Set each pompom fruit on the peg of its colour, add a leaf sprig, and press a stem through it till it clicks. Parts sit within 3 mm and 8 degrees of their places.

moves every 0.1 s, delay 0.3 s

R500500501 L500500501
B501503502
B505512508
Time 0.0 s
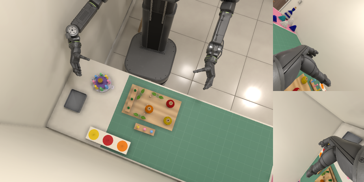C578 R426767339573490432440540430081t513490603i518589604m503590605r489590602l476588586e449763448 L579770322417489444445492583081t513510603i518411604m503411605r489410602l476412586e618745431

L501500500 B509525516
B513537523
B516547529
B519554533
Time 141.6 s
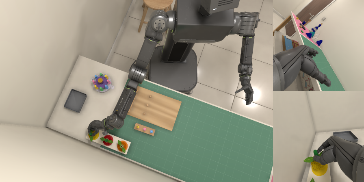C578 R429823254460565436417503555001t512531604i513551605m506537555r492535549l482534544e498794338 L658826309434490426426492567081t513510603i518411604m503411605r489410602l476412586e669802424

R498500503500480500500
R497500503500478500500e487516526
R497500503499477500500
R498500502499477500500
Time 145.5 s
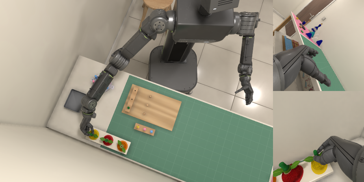C578 R428824254542566437415503447001t513530604i513551605m506537554r492535548l482534544e472789356 L657826309434490426426492567081t513510603i518411604m503411605r489410602l476412586e669801424

Rt500497500i500503500
Rt500495500i500504500m500500502r500500502l500500501
Rt500495500m500501503r500500503
Rt500496500i499502500m500500505r500499503l501499504
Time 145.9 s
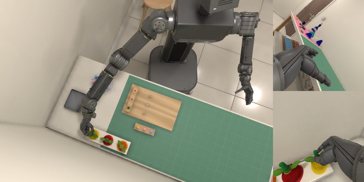C578 R428824254542566437415503447005t513528604i513553605m506537554r492535548l482534544e472789356 L657826309434490426426492567081t513510603i518411604m503411605r489410602l476412586e669801424

Rm500500505r500500503l500499503
R499492505m500500502l500500503
R497479511m500500502r500500502l500500502
R502473522e484504535
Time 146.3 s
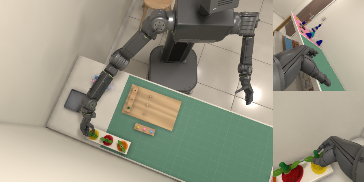C578 R428824254542566437415503447012t513523604i513557605m506537558r492535551l482534546e472789356 L657826309434490426426492567081t513510603i518411604m503411605r489410602l476412586e669801424

R516476535500501501500r500500502l500500501
R532487544500502501500m500500501r500500501l500500501
R544498548500502501500
R550505549500502501500m500500501r500499501l501499501
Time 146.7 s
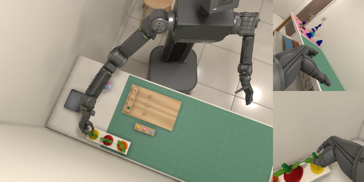C578 R428819258541566437415503447012t513522604i512557605m506537561r492535553l482533548e469789361 L657826309434490426426492567081t513510603i518411604m503411605r489410602l476412586e669801424

R552509549501502501500
R552511549501502501500
R551511549501503501500
R550511549
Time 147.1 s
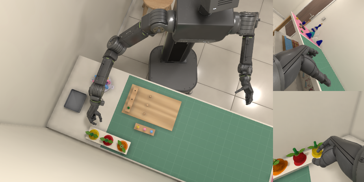C578 R441818273539567436414502450012t513522604i512557605m506537561r492535555l482533550e467796381 L657826309434490426426492567081t513510603i518411604m503411605r489410602l476412586e669802424

R550511549500503501500
R550512549501503501500
R550512549501503501500
R546513541501503501500
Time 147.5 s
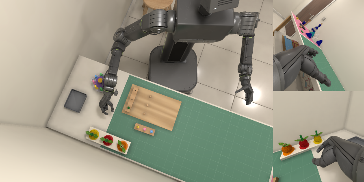C578 R457822288536568436412501452012t513522604i512557605m506537562r492534555l482533550e475804398 L657826309434490426426492567081t513510603i518411604m503411605r489410602l476412586e669802424

R539515527
R528514514
R516510505
hold
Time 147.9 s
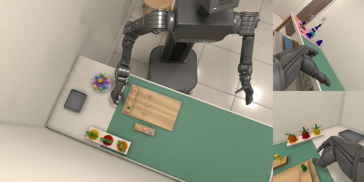C578 R472826302532569435410500455012t513522604i512557605m506537562r492534555l482533550e488810413 L658826309434489426426492567081t513510603i518411604m503411605r489410602l476412586e669802424

hold
hold
hold
hold
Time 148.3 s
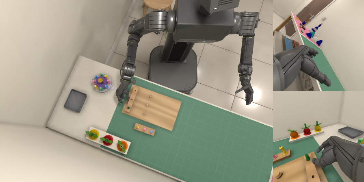C578 R478829304532569435410500456012t513522604i512557605m506537562r492534555l482533550e495813417 L658826309434490426426492567081t513510603i518411604m503411605r489410602l476412586e669802424

hold
hold
R499501500
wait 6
R503505494
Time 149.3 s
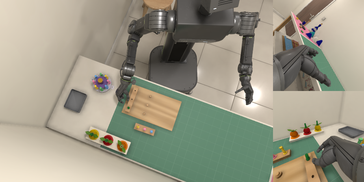C578 R477829304532569435410500456012t513522604i512557605m506537562r492534555l482533550e495813417 L658826309434490426426492567081t513510603i518411604m503411605r489410602l476412586e669802424

R507510488
R510514482500500501500
R511516480
R510515482
R508512485
R505508490
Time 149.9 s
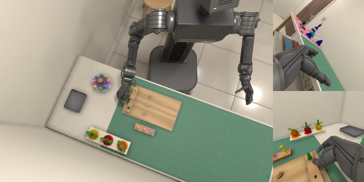C578 R479832301532569435410500456012t513522604i512557605m506537562r492534555l482533550e497814414 L658826309434490426426492567081t513510603i518411604m503411605r489410602l476412586e669802424

hold
hold
hold
hold
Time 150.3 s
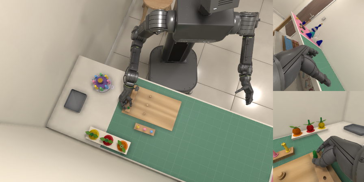C578 R482836296532570435410500456012t513522604i512557605m506537562r492534555l482533550e500817409 L658826309434490426426492567081t513510603i518411604m503411605r489410602l476412586e669802424

Rt500504500i500496500
hold
Rt500504500
Rt500504500i501496500
Ri501496500
Rt500503500
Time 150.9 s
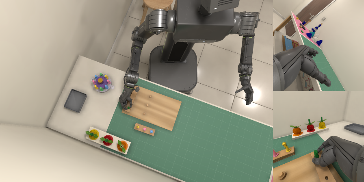C578 R482837295532570435410500456008t513525604i513554605m506537562r492534555l482533550e501817408 L658826309434490426426492567081t513510603i518411604m503411605r489410602l476412586e669802424

Rt500501500i500499500
Rt500504499i500496499
Rt501507498i501493498m500500497r500500497l500500498
hold
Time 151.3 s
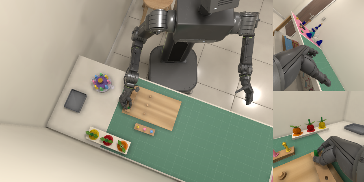C578 R482837295532570435410500456003t513528604i514551605m506537562r492534555l482533550e501817408 L658826309434490426426492567081t513510603i518411604m503411605r489410602l476412586e669802424

R500493501
R500482501t500507498m500500497r500500498l501500498
R499469499r500500498e489497494
R499459494m500500497r500500498l501500498e485497487
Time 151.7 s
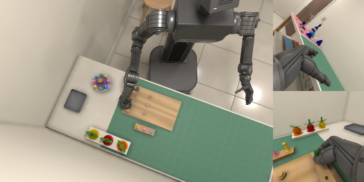C578 R482837295532570435410500456002t513529604i514549605m506537559r492534553l482533548e501817408 L658826309434490426426492567081t513510603i518411604m503411605r489410602l476412586e669802424

R498456483500504500500e489500472
R496458468500510500500t501506498m500500498r500500498l500501498e499506450
R494467453500516500500e511508432
R492479440500520499500e521506420
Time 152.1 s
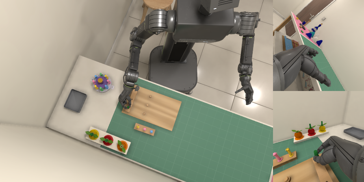C578 R482827295531570435410500456001t512529604i514549605m506537556r492534551l483533546e498817407 L658826309434489426426492567081t513510603i518411604m503411605r489410602l476412586e669802424

R492487432500522499500e526499415
R492492428500523500500m500500499r499501499l500501499e527491414
R492494427500523500500e527483415
R492494426500523501500e525474417
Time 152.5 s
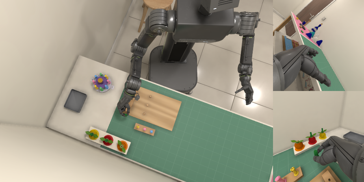C578 R479817279521570431404500472001t512529604i514549605m506537555r492534549l483534544e499819388 L658826309434490426426492567081t513510603i518411604m503411605r489410602l476412586e669802424

R493496428500523501500e523465420
R494498432499523501500
R495504445499519501500
R497513462
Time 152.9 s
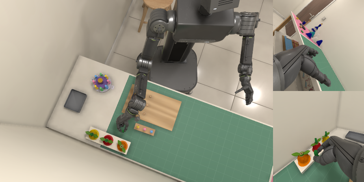C578 R476816256503570429400501497001t512529604i514549605m506537554r491535548l482534544e508815361 L658826309434490426426492567081t513510603i518411604m503411605r489410602l476412586e669802424

R498517479
R499514491500502500500
hold
hold
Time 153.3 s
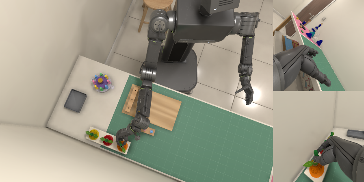C578 R473818238489570429401500516001t513529604i514549605m506537554r491535548l482535544e513802341 L658827309434490426426492567081t513510603i518411604m503411605r489410602l476412586e669801424

hold
hold
hold
hold
hold
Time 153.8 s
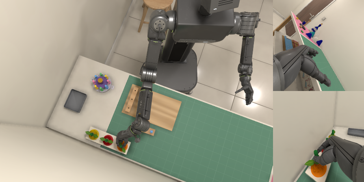C578 R473821237488570429401500517001t512529604i514549605m506537554r491535548l482535544e513800338 L658826309434490426426492567081t513510603i518411604m503411605r489410602l476412586e669801424

hold
hold
R500498502
Rt502506499i500493498r500501500
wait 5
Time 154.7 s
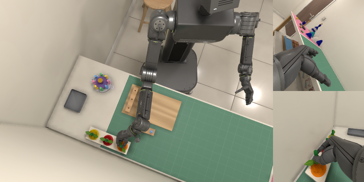C578 R473820237488570429401500517002t513529604i513549605m506537554r491536548l482535544e514801338 L658826309434490426426492567081t513510603i518411604m503411605r489410602l476412586e669801424

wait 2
R500500501500500501500
R500501500500500503500
R500504500
R500506501
R499508501
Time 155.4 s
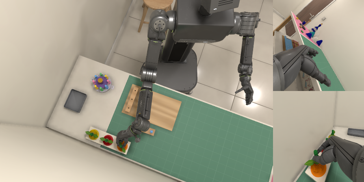C578 R473820237488570429401500517002t514529605i513549605m506537554r491536548l482535544e514801338 L658826309434490426426492567081t513510603i518411604m503411605r489410602l476412586e669801424

R499508501
R499507501t500507498i501494498
R500506501
hold
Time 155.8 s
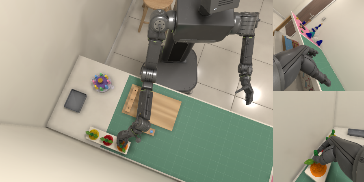C578 R473823237486569429401498517002t514529605i513549605m506537554r491536548l482535544e514801339 L658826309434490426426492567081t513510603i518411604m503411605r489410602l476412586e669801424

hold
hold
Rt500505498i501495498
Rt500502500i500498500
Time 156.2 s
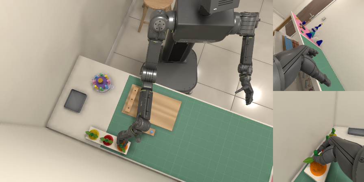C578 R474824237486569429401498517001t513529604i513549605m506537554r491536548l482535544e514801339 L658826309434490426426492567081t513510603i518411604m503411605r489410602l476412586e669801424

Rt500499500i500501500
Rt500498500i500501500
Rt500498500i500502500
Rt500497500i500502500
Rt500494500i499506500m500500501r500500501l500500501
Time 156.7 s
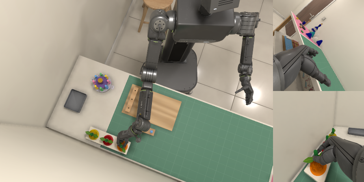C578 R474824237486569429401498517003t513529605i513550606m506537554r491536548l482535544e514801339 L658826309434490426426492567081t513510603i518411604m503411605r489410602l476412586e669801424

Rm500500502r500500503
Rm500499506r500498505l500499504
hold
R499498501m499500504r500500503l500500503
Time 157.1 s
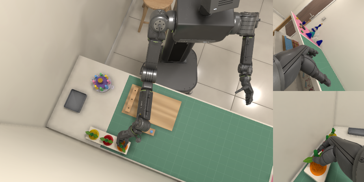C578 R474825237486569429401498517007t513525605i513553605m506537554r491536548l482535544e514801339 L658826309434490426426492567081t513510603i518411604m503411605r489410602l476412586e669801424

R499491501m499501503r500500502l500500501
R500483501m499500502r500500502l500500501
R501479501m500500502l500500501
R503479501
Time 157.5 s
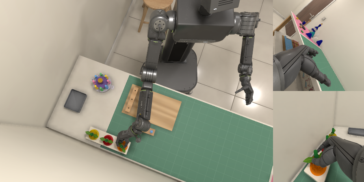C578 R474825237486569429401498517012t513522604i512557605m506536560r492534553l482534548e514801339 L658826309434490426426492567081t513510603i518411604m503411605r489410602l476412586e669801424

R508485500l500500501
R512490498
R512497498
R508501499
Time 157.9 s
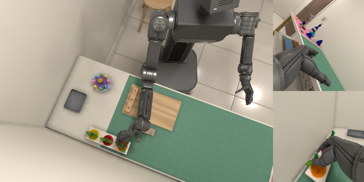C578 R474819237486569429401498517013t513521604i512557605m505536562r492534555l482534549e514800338 L658826309434490426426492567081t513510603i518411604m503411605r489410602l476412586e669801424

R504506500
R501509500
R500511499
R500514498
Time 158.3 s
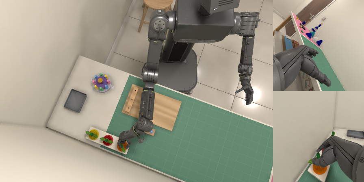C578 R477817236486569429401498517013t513521604i512557605m505536562r492534555l482534549e516800338 L658826309434490426426492567081t513510603i518411604m503411605r489410602l476412586e669801424

R499515498
R499516498
hold
R499513498i498501501
